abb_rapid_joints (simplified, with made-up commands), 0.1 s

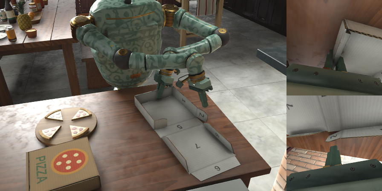R joints 86 -15 -76 50 84 -90 -2, 594 154 77, 28 20 -94, -96 0 -28, 0. L joints 88 34 -101 128 88 -75 28, 358 41 24, 0 -32 -95, 100 1 0, 9. Torso joints 243. Base. Camera 1359 -466 718, -78 33 -53, 41 91 -3
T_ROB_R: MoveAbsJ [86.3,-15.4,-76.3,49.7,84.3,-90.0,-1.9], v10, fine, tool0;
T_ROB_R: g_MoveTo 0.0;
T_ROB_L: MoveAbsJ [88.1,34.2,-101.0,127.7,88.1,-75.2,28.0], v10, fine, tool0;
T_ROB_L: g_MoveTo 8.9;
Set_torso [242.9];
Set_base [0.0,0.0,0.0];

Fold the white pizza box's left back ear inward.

T_ROB_R: MoveAbsJ [84.7,-18.5,-76.9,43.5,81.1,-84.9,-6.0], v300, fine, tool0;
T_ROB_R: g_MoveTo 4.2;
T_ROB_L: MoveAbsJ [88.2,34.2,-101.0,127.7,88.0,-75.2,28.2], v10, fine, tool0;
T_ROB_L: g_MoveTo 0.0;
